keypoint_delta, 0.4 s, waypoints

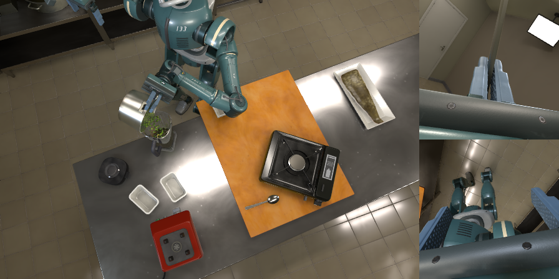R -454 837 736, 0 100 1, -86 0 51, 110. L -194 827 354, -21 -38 -90, -84 -39 36, 6. Camera 1343, 1 96 28, 100 -1 0

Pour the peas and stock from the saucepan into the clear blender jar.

R500500500 L522507490516506493503506498
